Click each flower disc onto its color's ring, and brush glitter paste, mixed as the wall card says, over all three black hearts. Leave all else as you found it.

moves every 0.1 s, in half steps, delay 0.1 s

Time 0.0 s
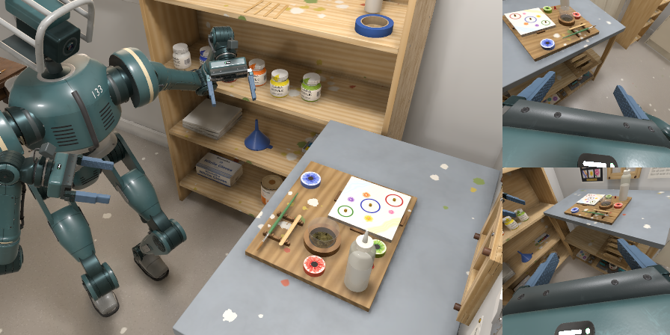C541 R412679442591538515518497402110e333726424 L481681528517556419402503482110e449712610

hold
R500496500 L500496500
R500488500e500488500 L500488500e500488500
R500474500e498474501 L500474500e498474501
R500462500e498462501 L500462500e497462499
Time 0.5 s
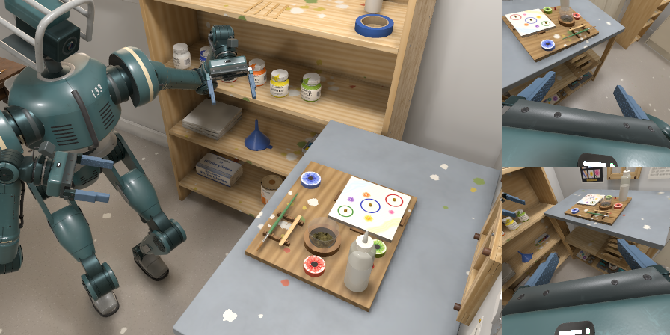C541 R412677442591538515518497402110e334725424 L481679528517556419402503482110e449711610

R500454500e504454498 L500454500e502454499
R500448500e506448495 L500448500e506450499
R500448500e506450495 L500448500e506450499
R500454500e501454497 L500452500e503454501
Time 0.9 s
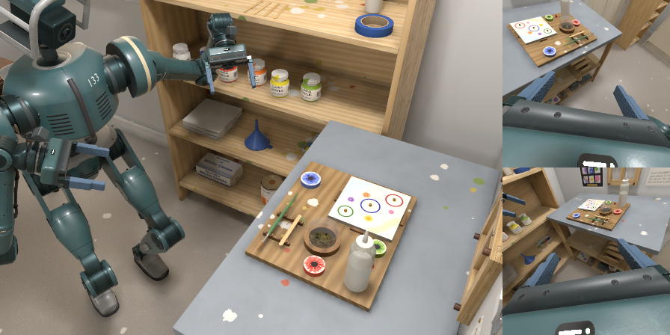C541 R412666442591538515518497402110e334716423 L481669528517556419402503482110e450701610

R500458500e500458500 L500456500e500456500
R500458500e500458500 L500458500e500458500
R500460500e498460501 L500462500e498460501
R500460500e498460501 L500460500e498460501
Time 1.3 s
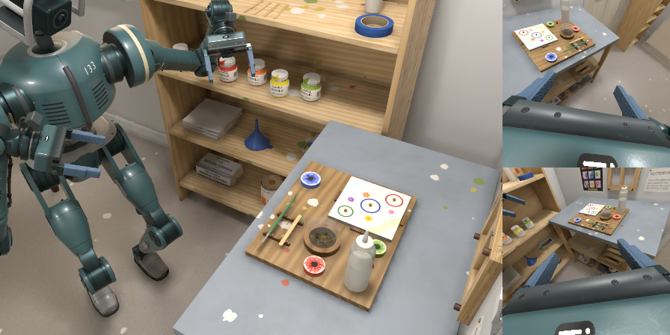C541 R412657442591538515518497402110e335706423 L481659528517556419402503482110e450692610

R500460500e498458501 L500458500e500460500
R500458500e501458502 L500458500e500460500
R500458500e500458500 L500460500e498458501
R500458500e500458500 L500460500e498458501
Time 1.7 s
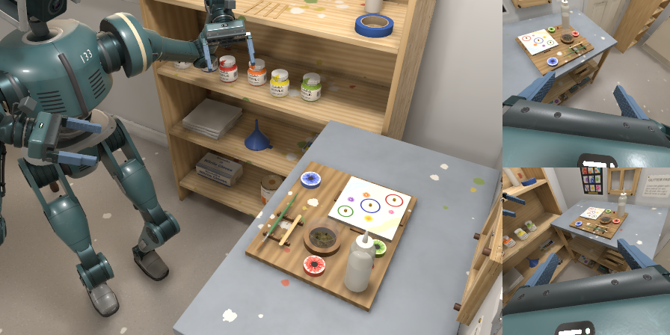C541 R412648442591538515518497402110e334697423 L481651528517556419402503482110e450683610

R500460500e498460501 L500458500e500460500
R500460500e499460503 L500458500e499460498
R500464500e495464504 L500464500e495464498
R500474500e491472509 L500476500e491472500
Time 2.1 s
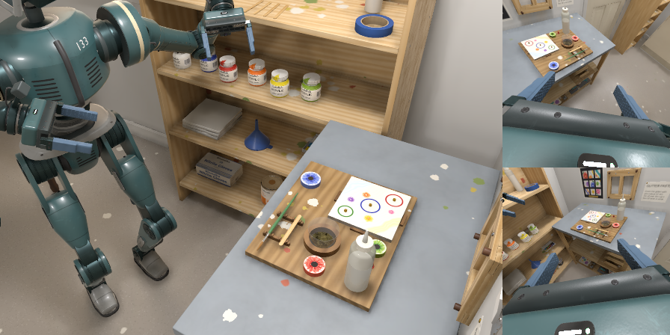C541 R412640442591538515518497402110e334689423 L481642528517556419402503482110e450674610

R500488500 L500490500
hold
hold
hold
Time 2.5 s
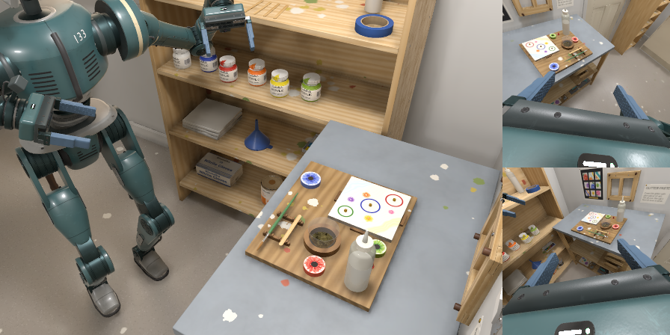C541 R412638442591538515518497402110e333685424 L481640528517556419402503482110e449671610

hold
L500498500
B504500502
B514500507
B526499514
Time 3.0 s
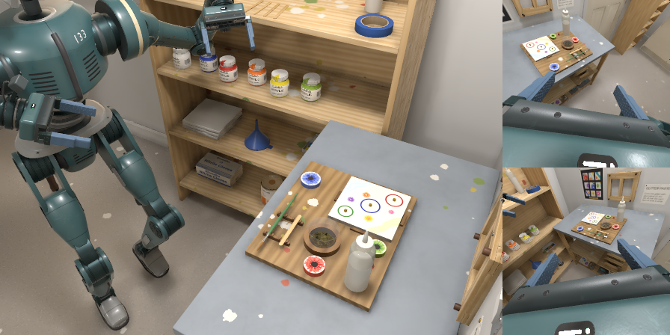C541 R412637442591538516518496402110e334685424 L482640528517556419402503481110e449671610

B538499520
B548499525
B557500530
B563500533
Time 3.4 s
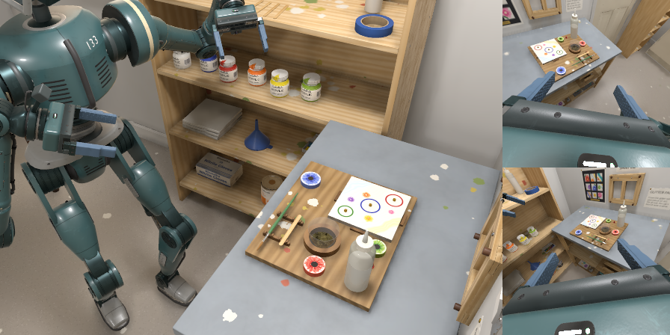C541 R429637433590538521524497403110e349685412 L493640523522556420403503475110e454671604

B566500535
B567500536
B567500536
B564500534
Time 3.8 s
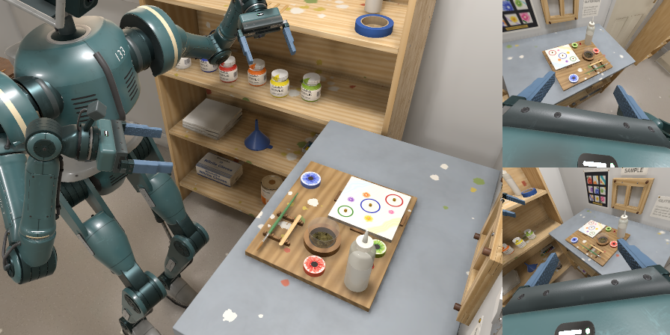C541 R458637421587538531534497406110e380685392 L512640517530556423406503465110e465671594

B559500531
B552500528
B544500523
B533500518
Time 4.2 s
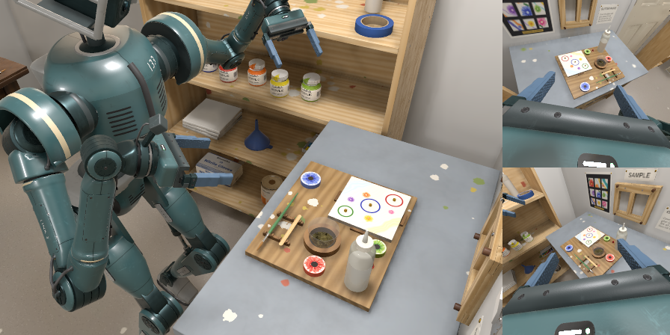C541 R484638413584538538543497410110e410685377 L529640514537556426410503457110e476671585

B521499511
B509499505
hold
hold
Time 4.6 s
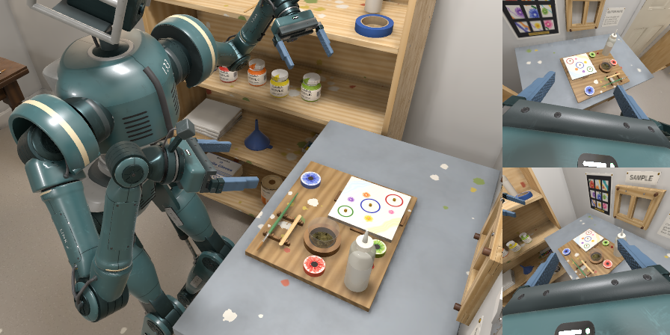C541 R492638411583538541545497411110e422685371 L535640513539556427411503455110e481671582

hold
hold
hold
hold
hold
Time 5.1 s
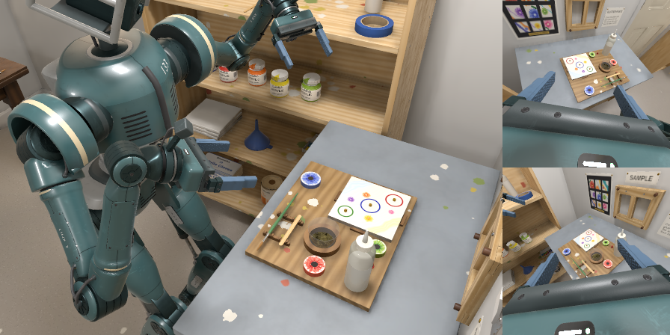C541 R492637411583538540545497411110e422685371 L534640513539556427411503455110e480671582

B500496500
B501489500
B502480500
B503474500
B504470500
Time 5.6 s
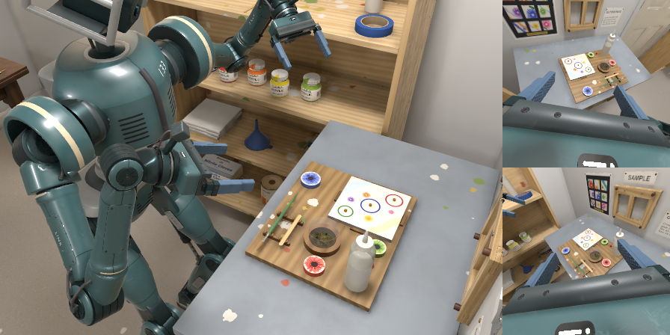C541 R490637407583538540545497411110e420685368 L533640509539556427411503455110e479671578

B504469500
B504471500
B503476500
B502483500
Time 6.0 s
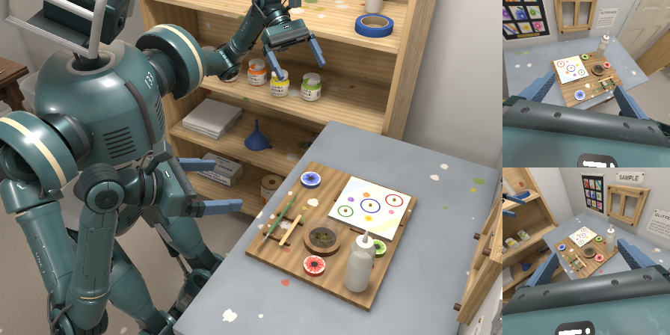C541 R485637395583538541545497411110e415685356 L527640497539556427411503455110e473671567

B501491500
hold
hold
hold
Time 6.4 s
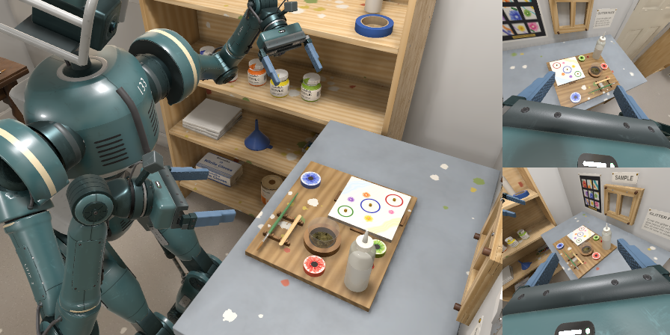C541 R483637391583538541545497411110e413685351 L525640493539556427411503455110e471671562

hold
hold
L510518484502502499460
L522540467503504501460
